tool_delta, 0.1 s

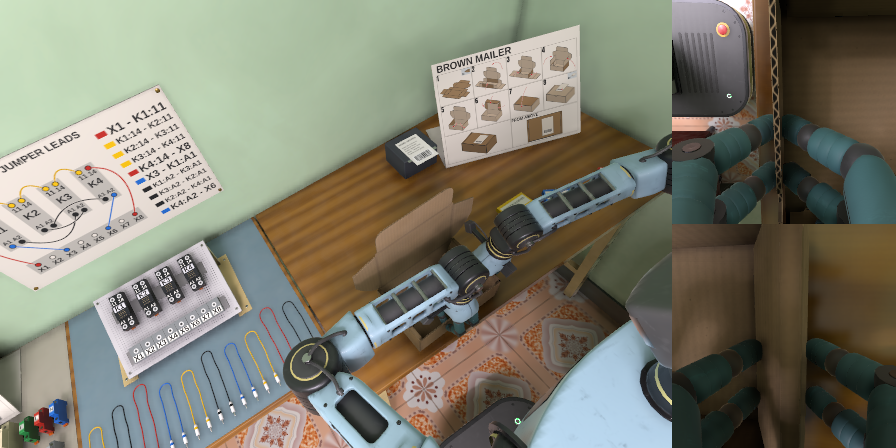R 187 856 456, -23 97 8, 83 15 54, 25, tips 19 -21 130, 19 21 130, -19 22 130, -19 -25 130. L 111 838 344, -1 100 1, -52 -2 86, 0, tips 19 3 130, 19 -9 130, -19 -8 130, -19 5 130. Base. Camera 888, -14 79 60, 98 18 0

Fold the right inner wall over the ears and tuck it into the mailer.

R500504505493499500481t500507499i500492498m500493499r500507499 L501501504500500500501t500480488i500528483m500529482r500474482 B500500500
